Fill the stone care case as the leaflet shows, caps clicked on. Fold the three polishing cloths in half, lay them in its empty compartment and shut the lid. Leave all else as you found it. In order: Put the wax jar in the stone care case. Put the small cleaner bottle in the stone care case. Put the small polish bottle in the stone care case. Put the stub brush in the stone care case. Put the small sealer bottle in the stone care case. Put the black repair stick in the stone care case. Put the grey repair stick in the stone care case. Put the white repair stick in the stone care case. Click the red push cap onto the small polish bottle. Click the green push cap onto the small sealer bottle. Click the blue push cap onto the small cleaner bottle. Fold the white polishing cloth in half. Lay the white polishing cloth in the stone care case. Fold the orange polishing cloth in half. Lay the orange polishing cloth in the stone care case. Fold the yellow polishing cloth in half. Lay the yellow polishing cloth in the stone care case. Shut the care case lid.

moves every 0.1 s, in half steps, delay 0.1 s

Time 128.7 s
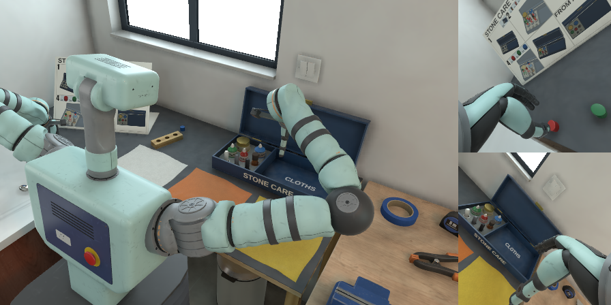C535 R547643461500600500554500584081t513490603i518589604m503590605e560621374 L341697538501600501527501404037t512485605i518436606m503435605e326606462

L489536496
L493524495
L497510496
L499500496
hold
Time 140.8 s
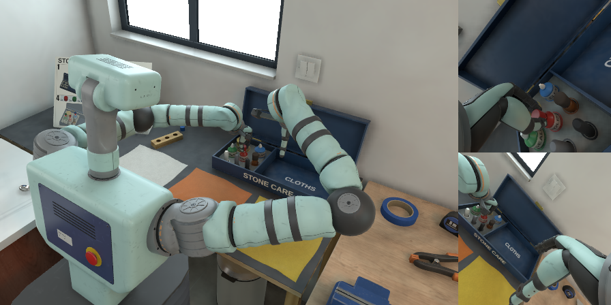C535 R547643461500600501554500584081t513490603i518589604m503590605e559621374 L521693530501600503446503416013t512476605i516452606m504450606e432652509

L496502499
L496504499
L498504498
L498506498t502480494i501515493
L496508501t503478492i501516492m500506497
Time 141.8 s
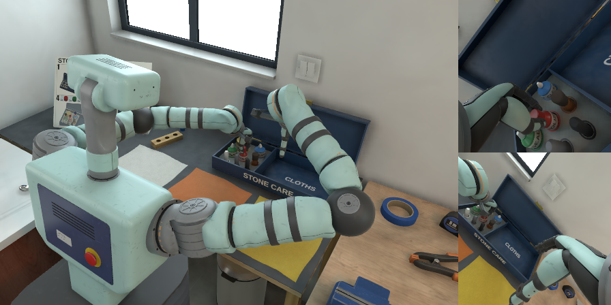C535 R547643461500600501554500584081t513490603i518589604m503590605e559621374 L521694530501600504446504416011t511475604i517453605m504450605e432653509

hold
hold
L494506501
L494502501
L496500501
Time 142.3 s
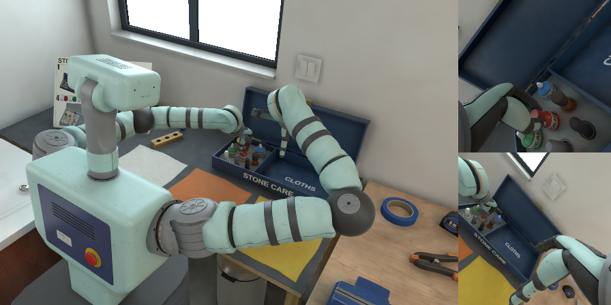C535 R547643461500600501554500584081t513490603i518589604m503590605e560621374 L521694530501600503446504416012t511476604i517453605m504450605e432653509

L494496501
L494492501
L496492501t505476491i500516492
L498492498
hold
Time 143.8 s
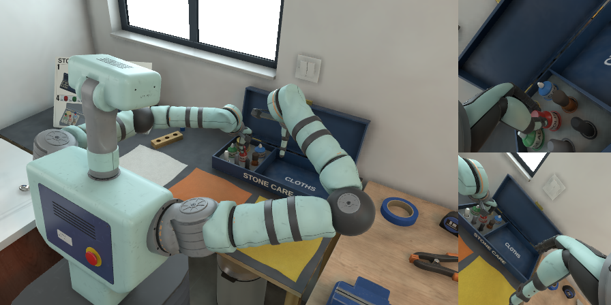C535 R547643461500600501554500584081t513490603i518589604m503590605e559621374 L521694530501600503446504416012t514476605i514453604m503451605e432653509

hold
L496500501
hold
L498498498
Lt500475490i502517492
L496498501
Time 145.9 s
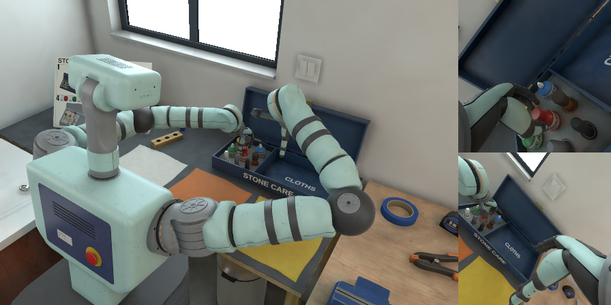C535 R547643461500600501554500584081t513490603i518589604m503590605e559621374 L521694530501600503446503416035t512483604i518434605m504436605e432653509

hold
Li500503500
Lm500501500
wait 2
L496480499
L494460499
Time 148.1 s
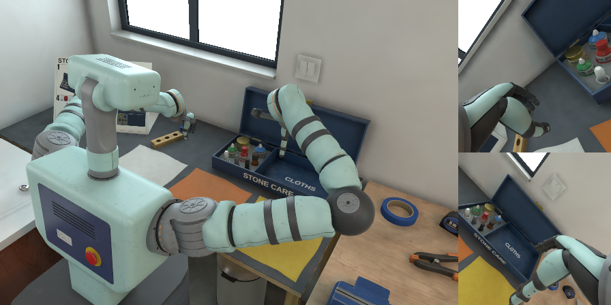C535 R547643461500600501554500584081t513490603i518589604m503590605e559621374 L464683536501600502471502404036t513485604i518437605m503437605e380644522

L410500508498488500500m500499500
L410500508498486502500
L412498508498486502500t500501500i500499500
L412498508496488501500
L410500508498488500500
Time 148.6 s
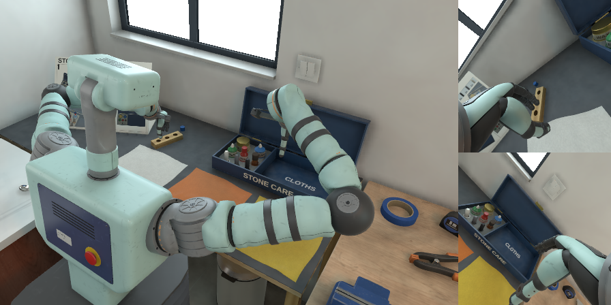C535 R547643461500600501554500584081t513490603i518589604m503590605e559621374 L440683538501600501482501402037t513485604i518436605m503436605e357639516

L412500508498488502500
L414500505498488502500
L413504503498488500500
L413508499498490500500
L414510495500492502500
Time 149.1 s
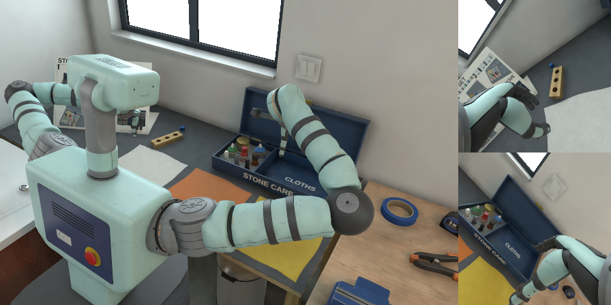C535 R547643461500600500554500584081t513490603i518589604m503590605e559621374 L416685540501600500493500400037t513486604i518436605m503436605e338630501

L416510493500492502500
L416512491500492500500
L414514491500492500500
L414512493500492500500
L416512493498490500500
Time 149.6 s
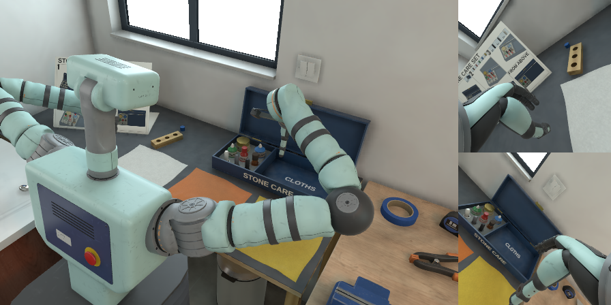C535 R547643461500600500554500584081t513490603i518589604m503590605e559621374 L392689539501600500500500400037t513486604i518436605m503436605e329615482

L416514491498490502500e490466447
L416514491500492502500e490474451
L420520492500492500500
L430528493500494500500
L452538493
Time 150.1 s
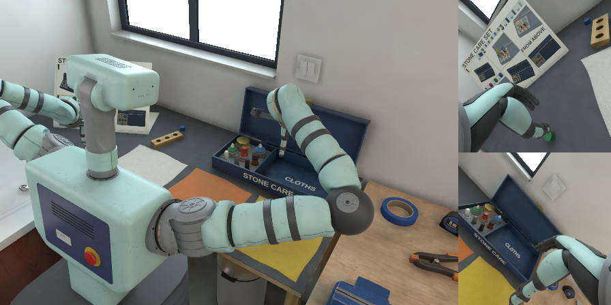C535 R547643461500600500554500584081t513490603i518589604m503590605e559621374 L369694537501600500508500400037t513486604i518436605m503436605e327608469

L475544494500498500500
L487538494
L493526495
L497512496
L497500496
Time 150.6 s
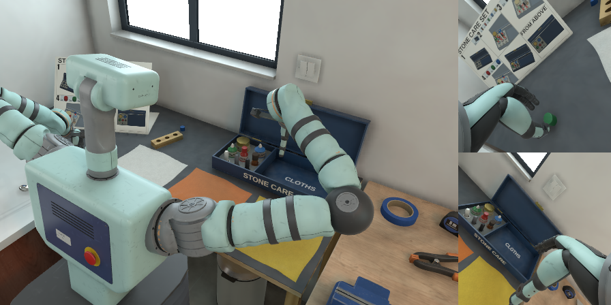C535 R547643461500600500554500584081t513490603i518589604m503590605e559621374 L364705536501600500509500400038t513486604i518436605m503436605e326611473

hold
hold
hold
hold
L502498498
L504498497
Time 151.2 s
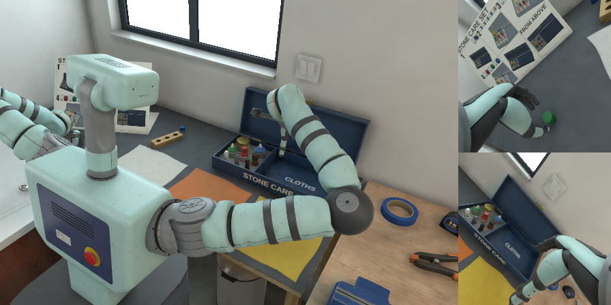C535 R547643461500600500554500584081t513490603i518589604m503590605e559621374 L364705536501600500509500400038t513486604i518436605m503436605e327611473

hold
hold
hold
L500502498
L500508498
L502514498500500502500
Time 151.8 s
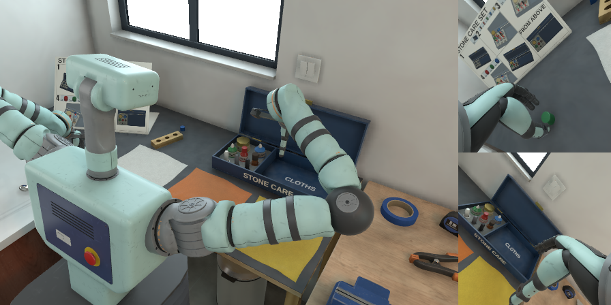C535 R547643461500600500554500584081t513490603i518589604m503590605e559621374 L364706536501600500509500400038t513486604i518436605m503436605e326612474

L503518495
L501518496
L501514496
L501510496
L502506498
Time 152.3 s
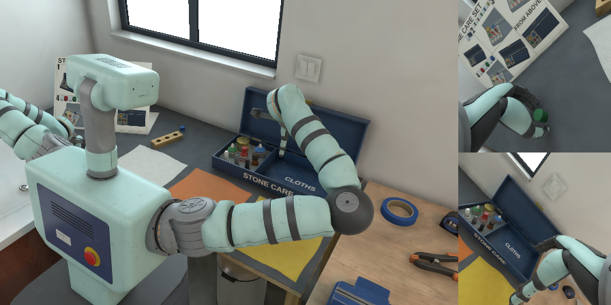C535 R547643461500600500554500584081t513490603i518589604m503590605e559621374 L365711535500600500509500400038t513486604i518436605m503436605e327615477

hold
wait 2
Lt500495500i499504500m500505500
hold
Lt500495500i500504500m500505500
Lt500496500i500504500m500505500
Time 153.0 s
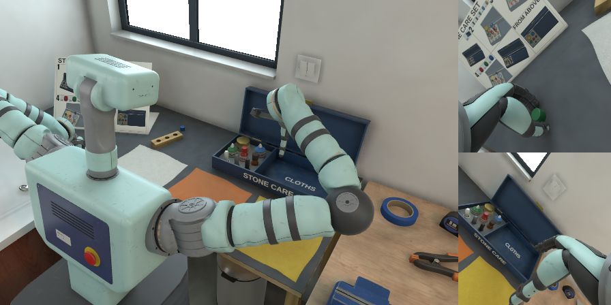C535 R547643461500600500554500584081t513490603i518589604m503590605e559621374 L365711535500600500509500400030t513482604i517439605m503440605e327615478

Lt500496500i500504500m500505500
Lt500496500i500504500m500505500
Lt500496500i500504500m500505500
Lt500496500i500504500m500505500
Lt500496500i500504500m500505500
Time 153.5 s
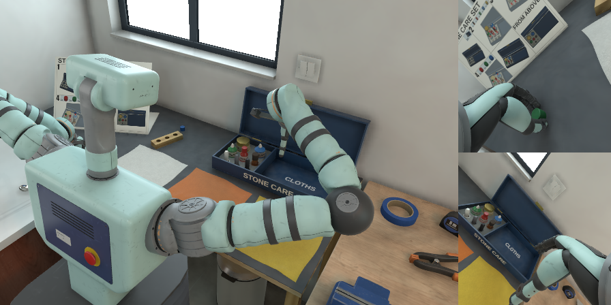C535 R547643461500600500554500584081t513490603i518589604m503590605e559621374 L365711535500600500509500400019t513477605i518445605m503447605e327615478

Lt500501500i500504500m500501500
Li500504501
Li500504500
Lt500497500i500501500m500502500
Lt501488497i500504497m500504498
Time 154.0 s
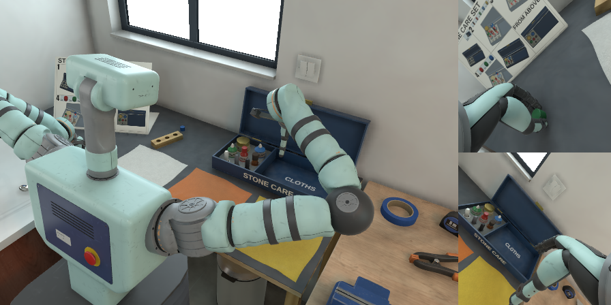C535 R547643461500600500554500584081t513490603i518589604m503590605e559621374 L365711535500600500509500400017t513478605i518450606m503448606e327615478

Lt501483495i500507497m501506498
Lt501486496i500506498m501505498
Lt501486496i499508498m501506498
Lt501484495i499510497m500507497
Li499510496
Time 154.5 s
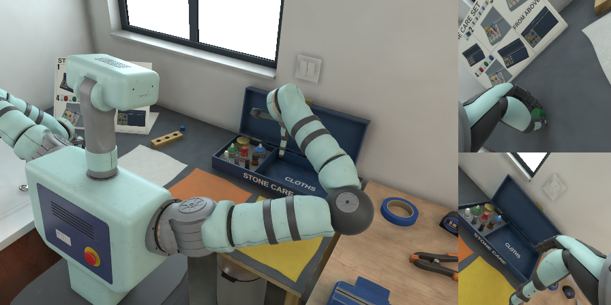C535 R547643461500600500554500584081t513490603i518589604m503590605e559621374 L365711535500600500509500400013t514474604i518450605m504448606e327615478

Lt501483495i499510496m500508497
Lt501484495
hold
hold
L500480498
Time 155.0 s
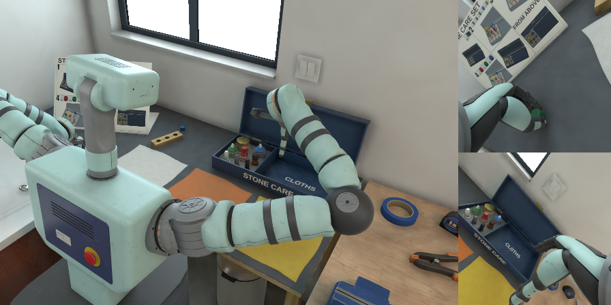C535 R547643461500600500554500584081t513490603i518589604m503590605e559621374 L365711535500600500509500400012t514474604i517450605m503449606e327615478

L502460500
L510442500
L519432503
L537440504500504500500
L557456505500508500500t500483495
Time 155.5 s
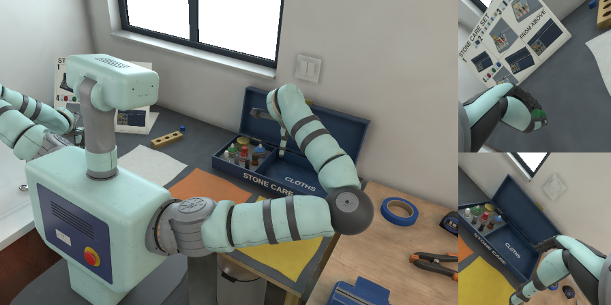C535 R547643461500600500554500584081t513490603i518589604m503590605e559621374 L368698536500600500509500400012t514474604i517450605m503449606e327609472

L570470505500512500500t500481493i500511496m501508496
L578478506500512500500t500479492i500512495m501509496
L580480506500512500500t501476490i500514494
L580478506500512498500m500510495
L582478506502512498500i498513495
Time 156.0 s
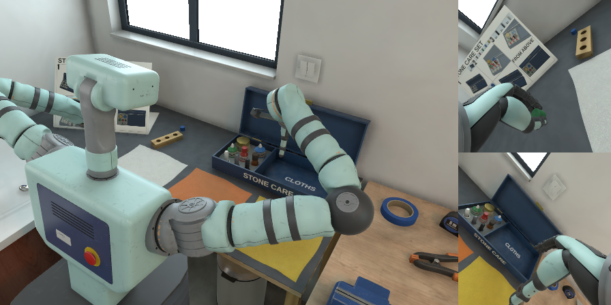C535 R547643461500600500554500584081t513490603i518589604m503590605e560621374 L389691538499600500498500400011t514474604i519451605m504449606e329617483

L582478504502512500500t501477491
L580478506500514500500
L580480506500514500500
L582480504500512498500t500481493i500512495m501509496
L582482504500512498500t499484494i500510496m501508496e554532558
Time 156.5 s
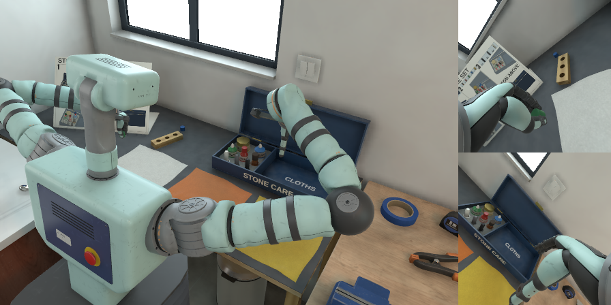C535 R547643461500600500554500584081t513490603i518589604m503590605e559621374 L411686540499600500486500401011t514473604i517450605m503449605e338630501

L581486502502514500500t499481493i500512495m501509496e559530556
L583488497502514500500t500478492i500513495m501510496
L582490495502516498500t501477491
L582494493502516498500
L582494493500516500500m500511495
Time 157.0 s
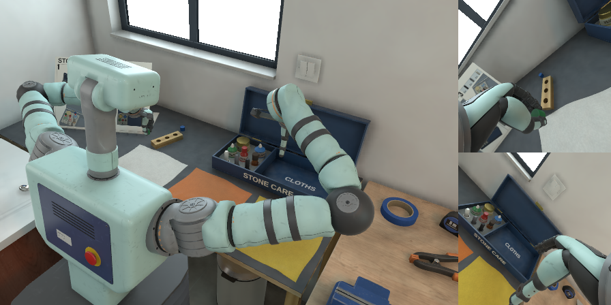C535 R547643461500600500554500584081t513490603i518589604m503590605e559621374 L435683541500600500473500404011t513474604i518451605m504449606e355638514

L582494495500516500500
L582494495502516498500
L582494493502516498500
L580494494500514498500
L580494496500514498500
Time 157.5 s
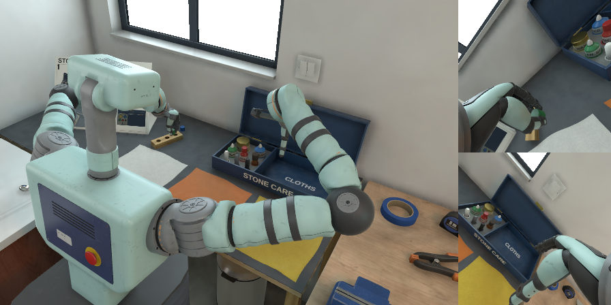C535 R547643461500600500554500584081t513490603i518589604m503590605e559621374 L458683540499600500459499409011t513474604i518451605m503449606e376643521

L580494496502516500500
L580494496502516500500
L580494496502516498500
L580494496502516498500
L580494496500516498500
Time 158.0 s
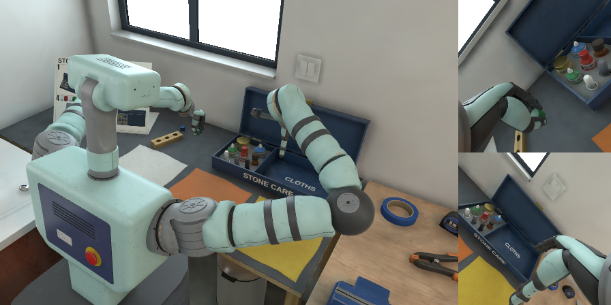C535 R547643461500600500554500584081t513490603i518589604m503590605e559621374 L482682539499600500446499416011t513474604i518451605m503449606e397646522

L580494496500516498500
L580492496502516498500
L576496496502514498500
L562508496502510498500
L542520498502506498500
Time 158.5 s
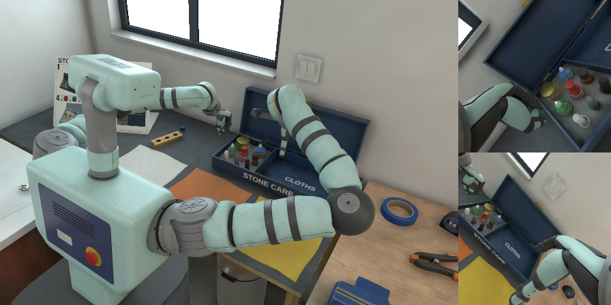C535 R547643461500600500554500584081t513490603i518589604m503590605e559621374 L504681537498600499434498425011t513474604i518451605m503449606e416647518

L524522496
L510520498
L502510500
hold
hold
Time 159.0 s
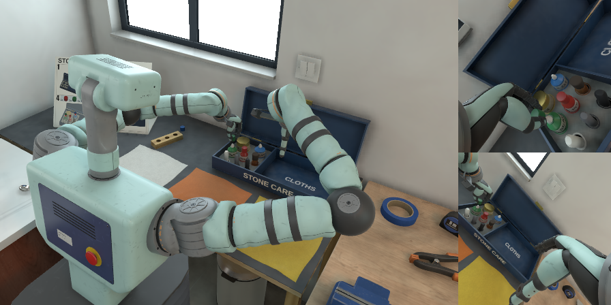C535 R547643461500600501554500584081t513490603i518589604m503590605e559621374 L510686537499600500433499426011t513474604i518451605m503449606e420650516

L496498499500500498500
hold
L498498498
L498502498502500498500
L498508498504500497500
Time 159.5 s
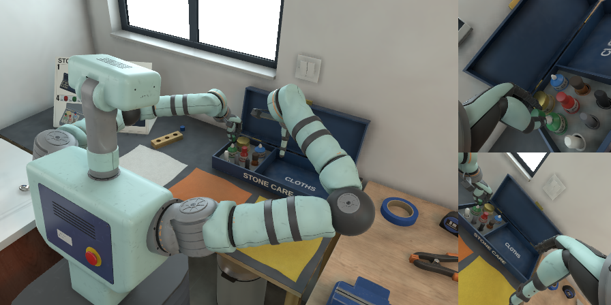C535 R547643461500600501554500584081t513490603i518589604m503590605e559621374 L510687537500600500433500426011t513474604i518451605m503449606e419651516

L498508500504500497500
L498508498
L496506499502500498500
L496506499m501512494
L496506499
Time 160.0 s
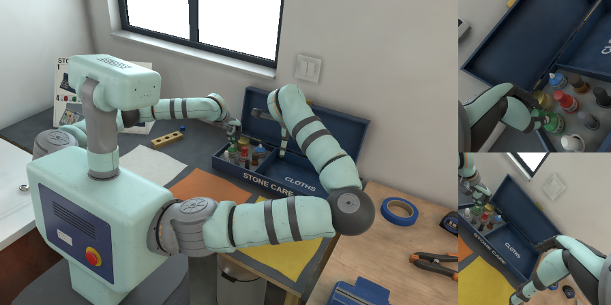C535 R547643461500600501554500584081t513490603i518589604m503590605e559621374 L510690537502600502433503426011t513474604i518451605m502449606e418653516

L498504498
L498504498
L498504500
L498504500
L496504499
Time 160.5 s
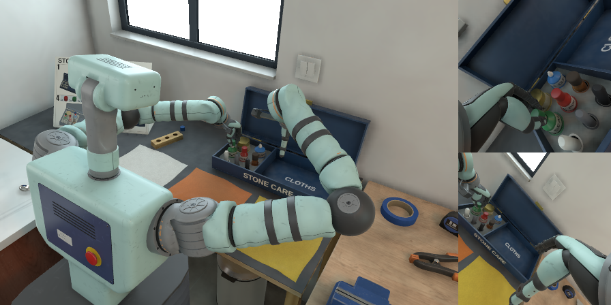C535 R547643461500600501554500584081t513490603i518589604m503590605e559621374 L510692537502600503433503426011t513474604i518451605m502449605e419654516

L496504499
L498506498
L498506498
L496504499
L496506499
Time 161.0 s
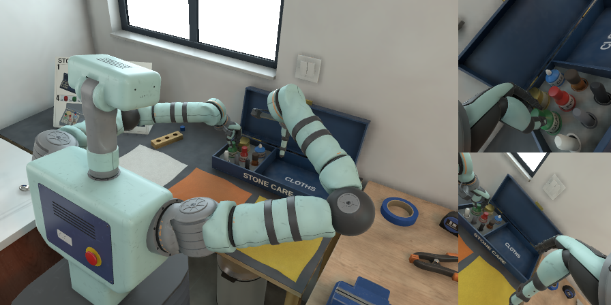C535 R547643461500600501554500584081t513490603i518589604m503590605e559621374 L510694537502600503433503426011t513474604i518451605m502449605e418655516

L496508499
L496512501
L498514500
L498512498
hold
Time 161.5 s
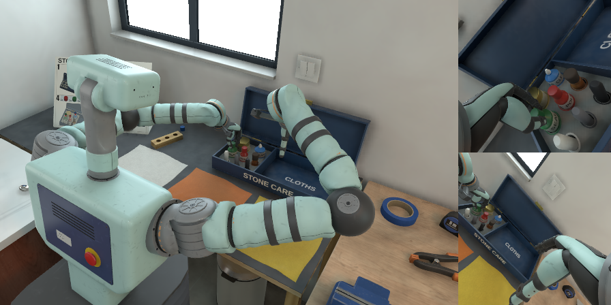C535 R547643461500600501554500584081t513490603i518589604m503590605e559621374 L510694537502600503433504426011t513473604i518451605m502449605e419655516

hold
L498506500
L496502501t500478491
L496498499
L498496498
L498492498
L496490499
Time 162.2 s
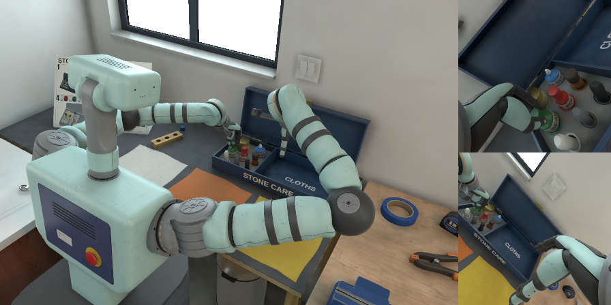C535 R547643461500600500554500584081t513490603i518589604m503590605e559621374 L510694537502600502433503426011t513474604i518451605m502449605e419655516

hold
hold
hold
hold
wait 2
L496496499
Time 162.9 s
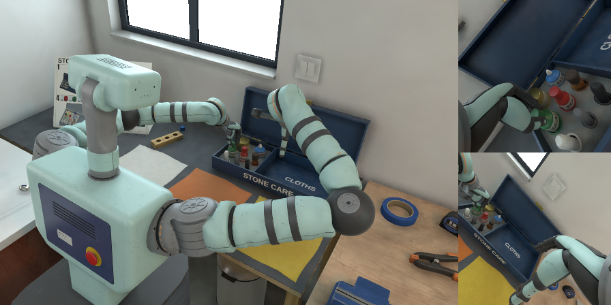C535 R547643461500600501554500584081t513490603i518589604m503590605e559621374 L510693537502600502433503426011t513474604i518451605m502449605e418655516

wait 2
L496498499
L496500499
L496502501
hold
L498498498
hold
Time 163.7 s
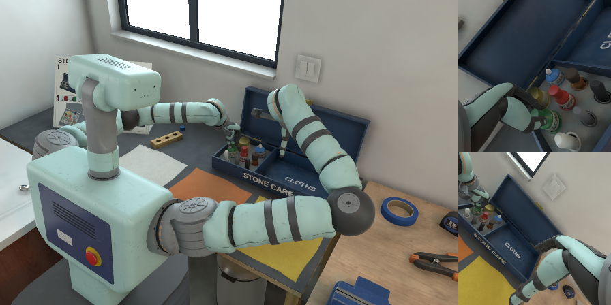C535 R547643461500600501554500584081t513490603i518589604m503590605e559621374 L510694537502600502433503426011t513474604i518451605m502449605e418655516

hold
Lt499483494i499510496m502509496
Lt500494499i500503499m501503499
Lt500501500i500499500m500499500
Lt500501500m499499500
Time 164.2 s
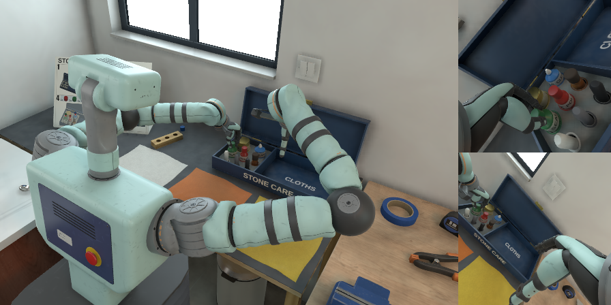C535 R547643461500600501554500584081t513490603i518589604m503590605e559621374 L510694537502600502433503426013t513475605i518451605m503449605e418655516

Lt500501500i500498500m499498500
Lt500502500i500498500m499498500
Lt500505500i500493500m500494500
Lt500508500i500490500m501491500
Lt500506500
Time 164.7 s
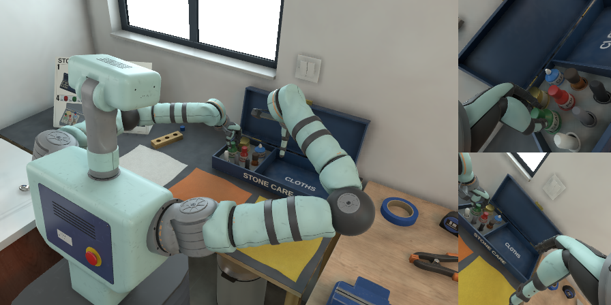C535 R547643461500600501554500584081t513490603i518589604m503590605e559621374 L510694537502600502433503426025t513480605i518444605m502442605e418655516

Lt500503500m501496500
Lm501499500
hold
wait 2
L496480499
L496462501
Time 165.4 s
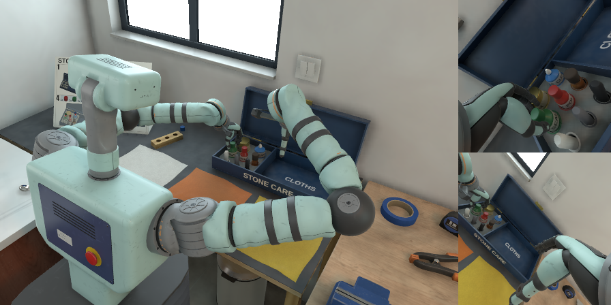C535 R547643461500600500554500584081t513490603i518589604m503590605e559621374 L510693537502600503433503426032t513483605i518439605m503438605e418654516

L491448505
L482444513500498500500
L468460527500494500500
L454480544500492500500t500501500i499499500m500499500
L445490553498490500500
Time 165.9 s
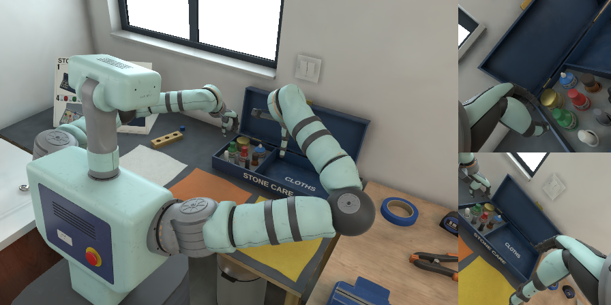C535 R547643461500600501554500584081t513490603i518589604m503590605e559621374 L504682543502600503436503424032t513483605i518438605m503438605e413649519

L442496558498490500500
L442498558500490502500i500499500
L444496555500490502500t500501500m500499500e465496507
L442496554498490500500e465494507
L442498556498490500500i500499500e466496505
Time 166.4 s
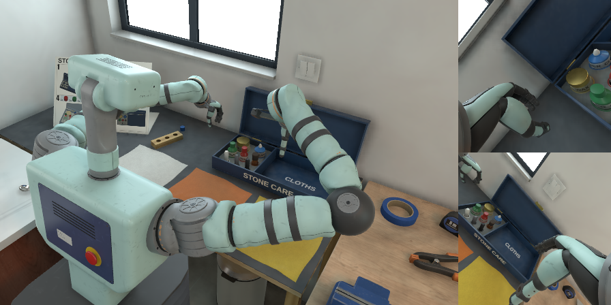C535 R547643461500600501554500584081t513490603i518589604m503590605e559621374 L488682559501600501443502418035t513484605i518437605m503437606e402648522

L442498558500490500500
L442496558500490500500t500501500
L444496555500490500500
L444498555500490502500t500501500i500499500m500499500
L442496556500488502500
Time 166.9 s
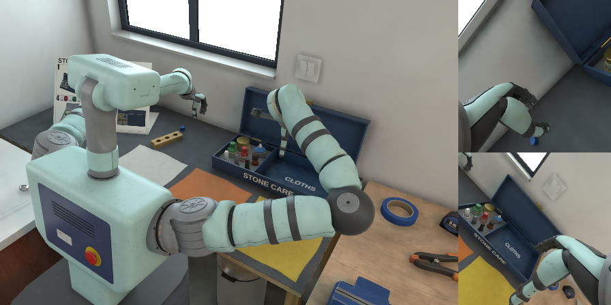C535 R547643461500600500554500584081t513490603i518589604m503590605e559621374 L473682576500600501451501413036t513485605i518436605m503436606e394648522

L444498553500490500500t500501500
L445504553500490500500
L447510551500492500500
L456518541500496500500
L466524532
